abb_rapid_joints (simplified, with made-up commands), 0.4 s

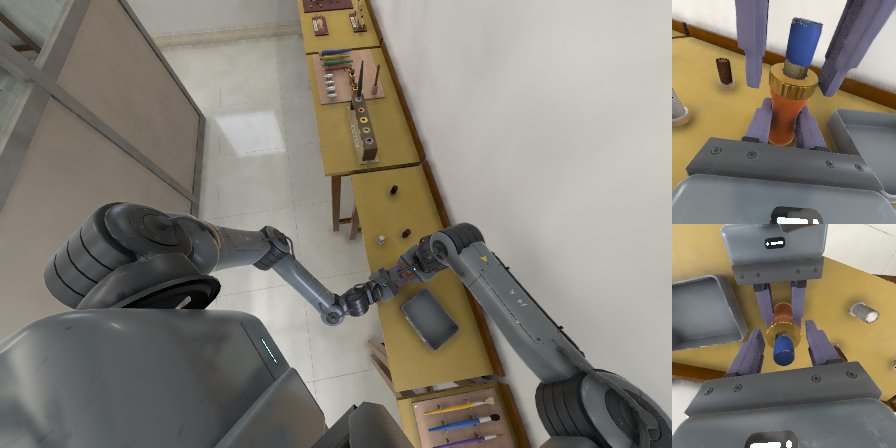R joints 78 7 -106 79 -70 -8 165, 458 -5 95, 0 1 -100, 5 100 1, 58. L joints 19 11 -94 71 69 -23 -144, 462 -6 38, 97 -15 -21, -16 -99 -1, 34. Torso joints 518. Base. Camera 195 44 825, 23 28 -93, 78 -63 0
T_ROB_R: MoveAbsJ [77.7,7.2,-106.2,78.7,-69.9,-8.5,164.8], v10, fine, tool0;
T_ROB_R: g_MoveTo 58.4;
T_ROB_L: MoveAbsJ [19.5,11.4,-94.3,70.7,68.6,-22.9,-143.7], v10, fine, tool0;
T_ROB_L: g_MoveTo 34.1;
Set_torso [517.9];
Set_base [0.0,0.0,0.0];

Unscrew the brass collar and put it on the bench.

T_ROB_R: g_MoveTo 15.7;
T_ROB_L: g_MoveTo 0.0;
Set_base [-0.1,-0.1,0.0];
